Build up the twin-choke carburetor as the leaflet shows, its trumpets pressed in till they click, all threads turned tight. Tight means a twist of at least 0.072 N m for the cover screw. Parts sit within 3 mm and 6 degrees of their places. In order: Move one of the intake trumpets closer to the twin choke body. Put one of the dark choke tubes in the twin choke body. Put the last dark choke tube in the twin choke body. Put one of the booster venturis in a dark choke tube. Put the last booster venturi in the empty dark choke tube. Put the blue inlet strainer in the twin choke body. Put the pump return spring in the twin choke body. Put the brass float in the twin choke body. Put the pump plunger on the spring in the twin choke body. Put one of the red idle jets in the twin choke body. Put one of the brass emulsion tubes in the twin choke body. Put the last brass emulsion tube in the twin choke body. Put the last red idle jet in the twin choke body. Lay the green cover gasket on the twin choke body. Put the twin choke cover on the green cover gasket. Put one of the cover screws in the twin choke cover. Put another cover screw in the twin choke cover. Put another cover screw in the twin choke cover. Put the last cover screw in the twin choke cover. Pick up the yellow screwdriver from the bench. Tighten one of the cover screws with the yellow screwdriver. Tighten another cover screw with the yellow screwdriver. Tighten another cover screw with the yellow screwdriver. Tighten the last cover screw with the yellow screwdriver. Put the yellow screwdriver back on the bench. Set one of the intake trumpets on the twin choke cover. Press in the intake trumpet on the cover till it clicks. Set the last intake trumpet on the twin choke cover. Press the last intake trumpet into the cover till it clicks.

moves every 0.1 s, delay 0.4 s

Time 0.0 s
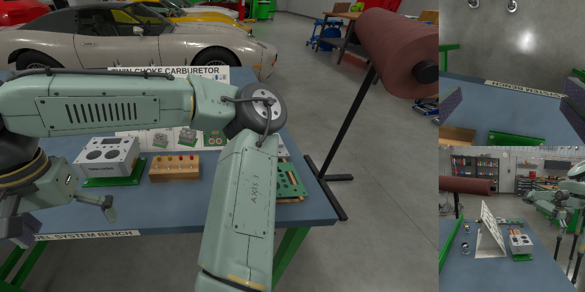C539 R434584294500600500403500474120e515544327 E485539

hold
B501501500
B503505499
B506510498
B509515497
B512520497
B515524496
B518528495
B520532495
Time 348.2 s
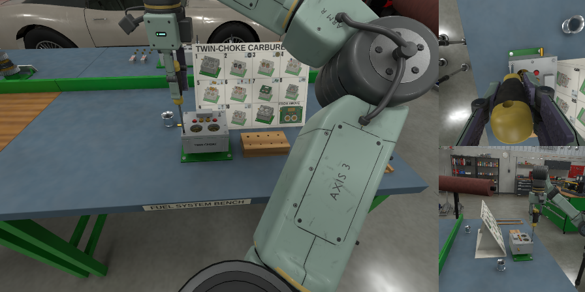C545 R475552353500600500503500600030e546525308 E513545

R500500501500443500500e498510509
R500499501500441500500e498503503
R500500501500442500500e499500500
R499500501500442500500e499499500
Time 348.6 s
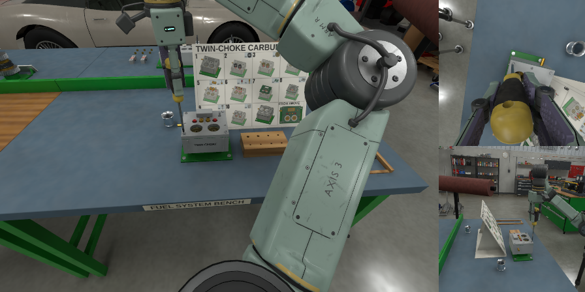C545 R475551353500600499450501587030e545531313 E513545

R499500501500442500500e499499500
R499500501500441500500e500500500
R499500501500441500500e500501500
R499499500500441500500e500501500
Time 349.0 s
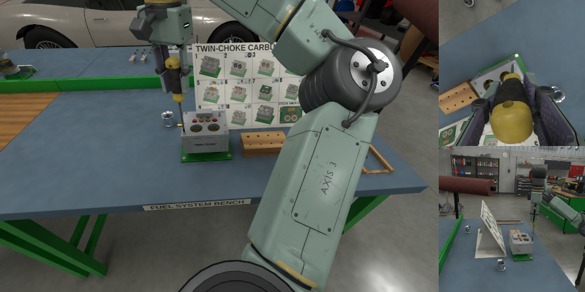C545 R475551354500600499402501518030e544532314 E513545

R499499500500443500500e500501500
R499500500500442500500e500500500
R498500500500441500500e500500500
R499500499500441500500e501501500
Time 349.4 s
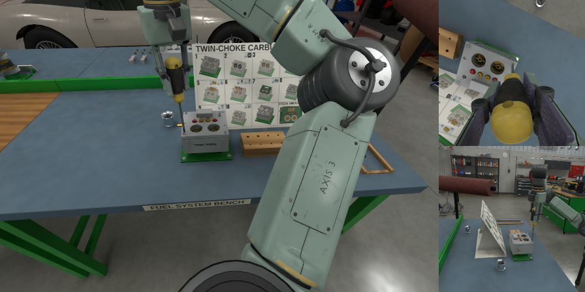C545 R475551354501600500423501436030e544532314 E513545

R499500499500443500500e500501500
R499500499500443500500e500500500
R499499499500443500500e500500500
R500499499500442500500e501500500
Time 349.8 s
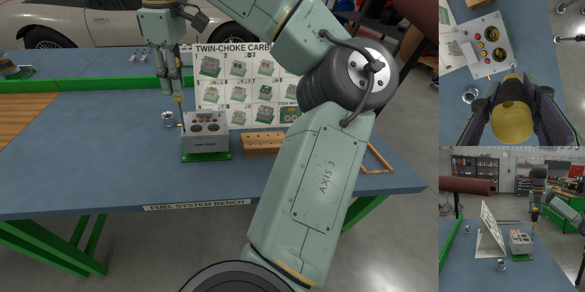C545 R474551354500600500488500401030e544532314 E513545

R501500499500441500500e501500500
R501500499500441500500e501500499
R500501499500445500500e501500499
R500503499500465500500
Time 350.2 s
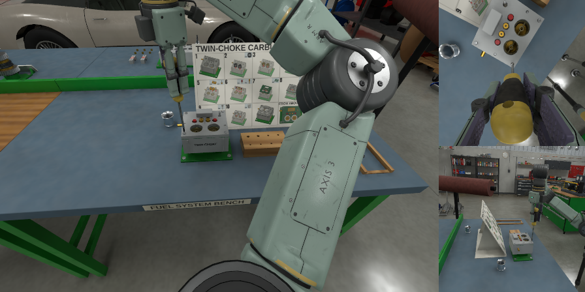C545 R474551353500600501574500432030e544532315 E513545

R500506499500491500500
R500505500500521500500e503493493
R500502501499545500500e502481485
R500501501500556500500e500486490
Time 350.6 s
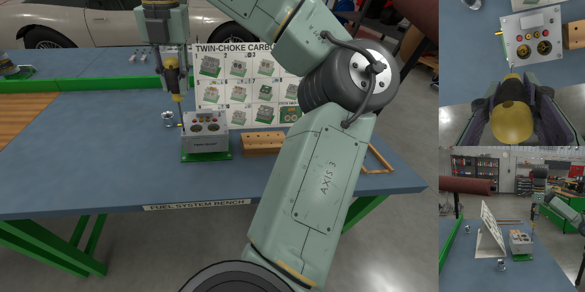C545 R474552353500600501600500498030e544533315 E513545

R500501501500558499500e499494496
R501501502499558499500e499498499
R501501502499559500500e499501502
R501501501500558499500e499502502
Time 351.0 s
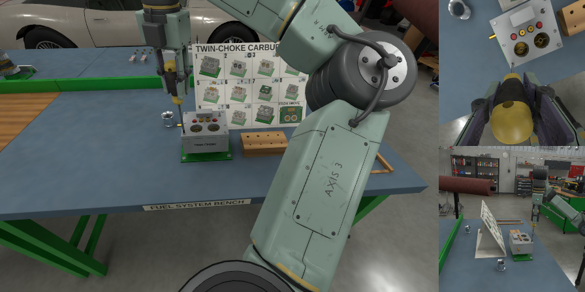C545 R474553353499600501585501448030e545528311 E513545

R501501501500558499500e499499499
R501501501499558499500e499499499
R502501501499559500500e500498499
R502501500499559499500e500499499
